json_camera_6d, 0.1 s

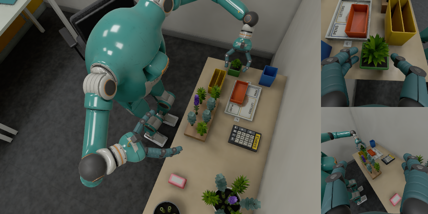R 9 78 705, 80 -35 49, 54 77 -34, 126, tips 0 -75 146, 12 74 147, -12 74 147. L 392 -209 1167, -17 90 39, -91 -30 30, 75, tips 0 47 146, 12 -45 147, -12 -45 147. Base. Camera 1854, -14 -42 -89
{"right": {"position": [0.009, 0.078, 0.705], "rotation": [0.252, -0.539, -0.804, 0.543, 0.766, -0.344], "gripper": 0.126, "thumb": [0.000, -0.075, 0.146], "index": [0.012, 0.074, 0.147], "middle": [-0.012, 0.074, 0.147]}, "left": {"position": [0.392, -0.209, 1.167], "rotation": [-0.385, 0.303, -0.872, -0.907, -0.302, 0.295], "gripper": 0.075, "thumb": [0.000, 0.047, 0.146], "index": [0.012, -0.045, 0.147], "middle": [-0.012, -0.045, 0.147]}, "base": [0.000, 0.000, 0.000]}

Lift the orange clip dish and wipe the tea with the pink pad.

{"right": {"position": [0.010, 0.083, 0.712], "rotation": [0.266, -0.533, -0.803, 0.520, 0.781, -0.346], "gripper": 0.113, "thumb": [0.000, -0.063, 0.146], "index": [0.012, 0.062, 0.147], "middle": [-0.012, 0.062, 0.147]}, "left": {"position": [0.391, -0.215, 1.159], "rotation": [-0.385, 0.303, -0.872, -0.907, -0.302, 0.295], "gripper": 0.076, "thumb": [0.000, 0.048, 0.146], "index": [0.012, -0.046, 0.147], "middle": [-0.012, -0.046, 0.147]}, "base": [0.000, 0.000, 0.000]}
